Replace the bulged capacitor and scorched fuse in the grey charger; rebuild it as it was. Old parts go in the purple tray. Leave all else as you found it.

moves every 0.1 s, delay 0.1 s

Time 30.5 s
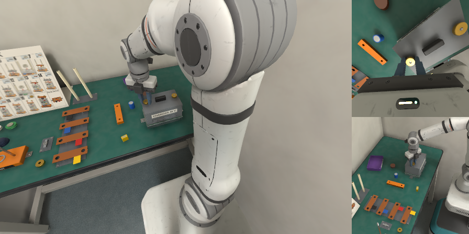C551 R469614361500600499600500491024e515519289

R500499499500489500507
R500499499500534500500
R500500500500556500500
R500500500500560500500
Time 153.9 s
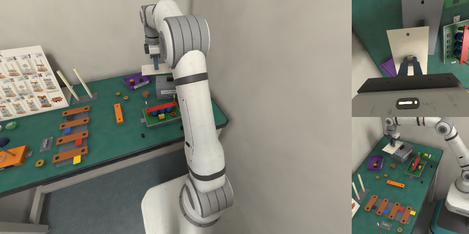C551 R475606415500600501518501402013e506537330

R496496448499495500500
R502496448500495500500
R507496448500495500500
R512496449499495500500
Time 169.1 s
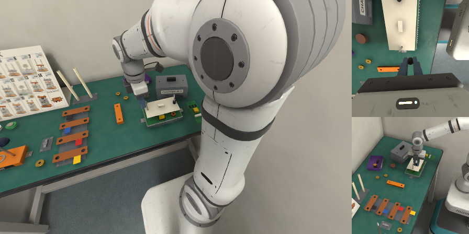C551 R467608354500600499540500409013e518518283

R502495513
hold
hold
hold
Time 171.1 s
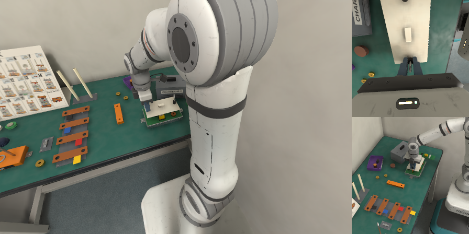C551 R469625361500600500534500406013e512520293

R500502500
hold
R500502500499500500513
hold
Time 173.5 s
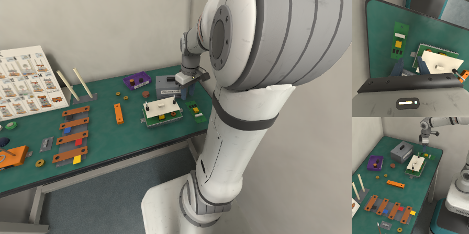C551 R517615371499600500419499442037e524518286

R528542506500521499500
R516540504500512499500
R507531502501506500500
R502517500501502500500
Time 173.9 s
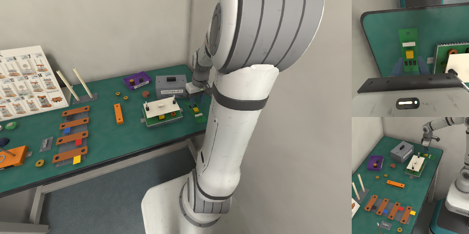C551 R527632373500600499406500466037e525520296

hold
hold
R500500500
R500501500
R500506500
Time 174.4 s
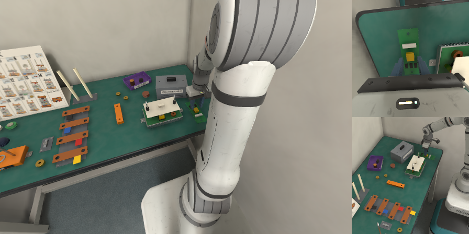C551 R527634373500600500406500467037e525520299

R500512500
R500515500
R499514500
R499509499
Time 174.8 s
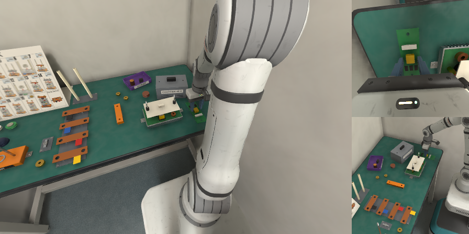C551 R527639373500600500406500467037e526521302

hold
hold
R500499500500500500463
hold
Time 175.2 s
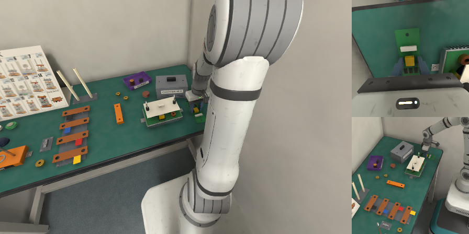C551 R527641373500600500406500467037e526521303

hold
hold
hold
hold
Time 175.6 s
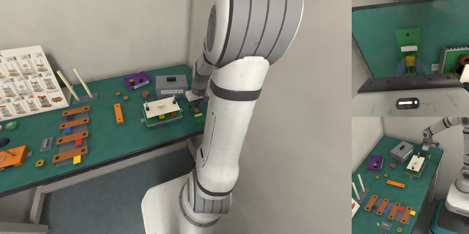C551 R527641373500600500406500467023e526521303

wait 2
R501491500
R500480500
R499465500500499500500
R497454500500497500500
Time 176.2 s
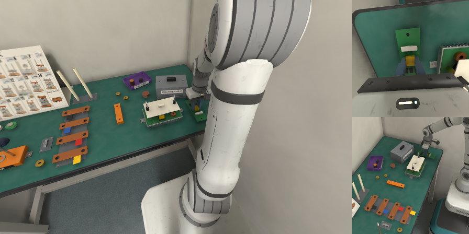C551 R527635373500600500406500466023e525521300

R493449499500492500500
R487450497500486500500
R475457496500474500500
R465466494500463500500
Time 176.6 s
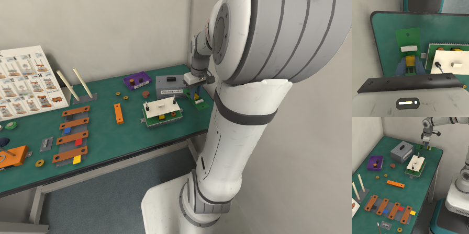C551 R523614372500600500413500451023e525518289

R458477493499457500500
R455485493499454500500
R454490493500453500500
R454492492500452500500
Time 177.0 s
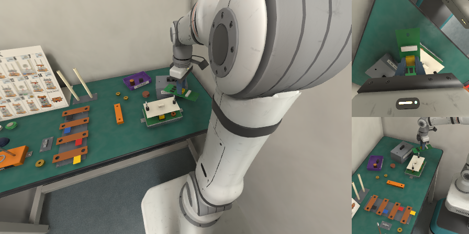C551 R505605369501600500460500408023e523517283

R455495492500452500500
R457500494500456500500
R470511496500469501500
R485519498500484501500
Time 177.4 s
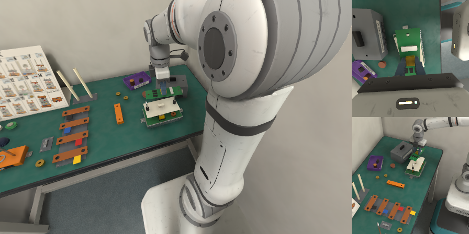C551 R486604366501600500525500403023e521518284

R496515499500494501500
hold
R500500500
hold
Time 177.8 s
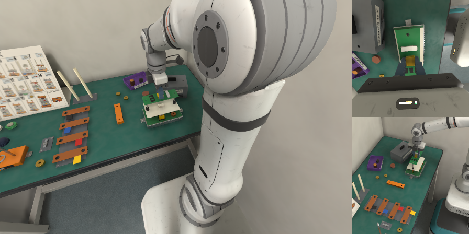C551 R484609366500600500534501406023e519518286

hold
hold
R500503500
R499505500
R499506500
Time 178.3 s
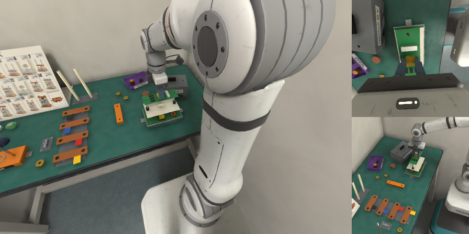C551 R484609366500600501534501406023e519518286

R500508499
R501517500
R500524500
R500518500
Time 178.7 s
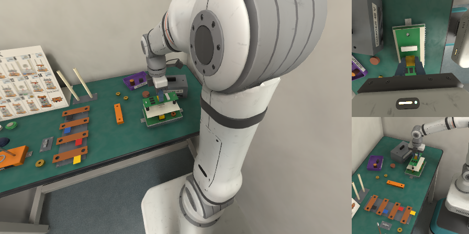C551 R484614366500600501534501406023e518518288

hold
hold
hold
R500504500
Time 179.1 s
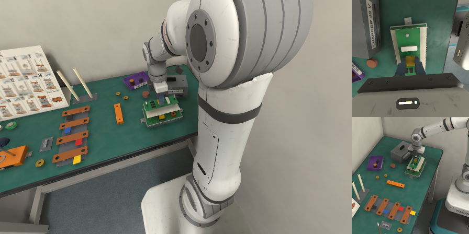C551 R484618366500600501534501406023e518518290

R500508500
R500506500
R500502500
R500502500500500499500
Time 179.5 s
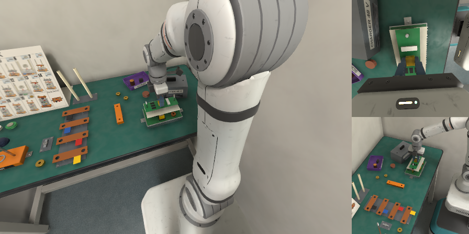C551 R484620366500600500534501406023e517519291

hold
hold
R500501500500500500514
hold
R500499500
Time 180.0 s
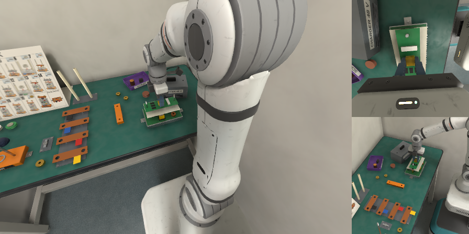C551 R484620366500600500534500406023e517519291

R500495500
R500485500
R501477503500501500491
R504476516500503500500
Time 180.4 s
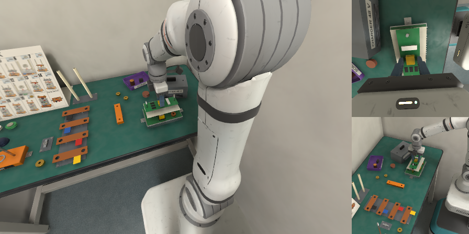C551 R484618366500600500534500406037e518518290

R508482532500505500500
R510492543500507500500
R511500548500508499500
R512503550500508499500
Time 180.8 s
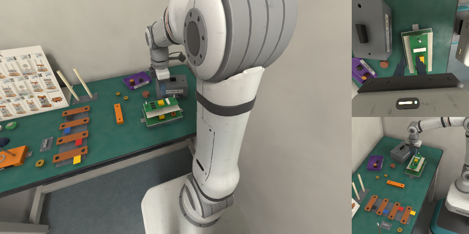C551 R487610378500600500527500404028e517520296

R512504550500508500500
R512503549500508500500
R511503547501508500500
R509503539501506500500
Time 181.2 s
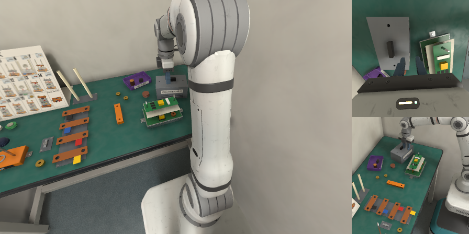C551 R492611399500600499515499401028e514526314

R507502528501505500500
R504501515
hold
R500499500500500500500
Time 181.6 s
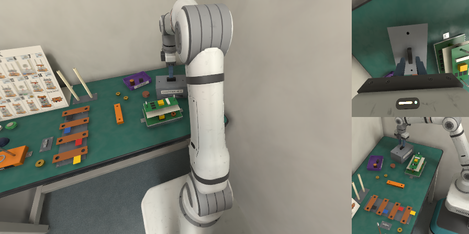C551 R495612412500600500508500400028e514531324

hold
hold
R500508499
R500517499
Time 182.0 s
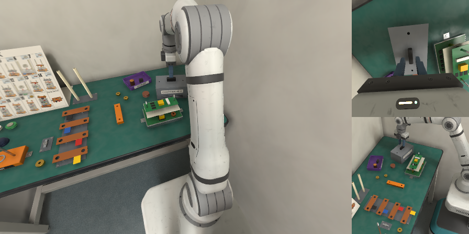C551 R495612412500600500508500400028e514531324

R500521500
R500518500
R501510500
R501504499
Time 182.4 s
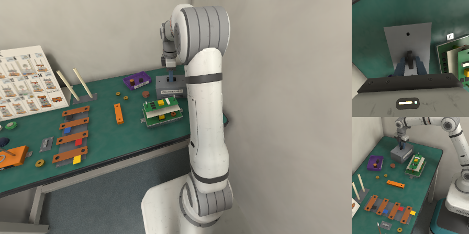C551 R495620412500600500508500400028e514532326

hold
R500499500500500500472
hold
hold
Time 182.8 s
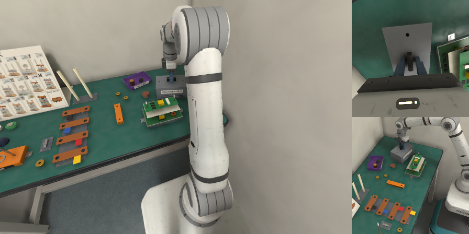C551 R495621412500600500508500400028e514532326

hold
hold
hold
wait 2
R500490500
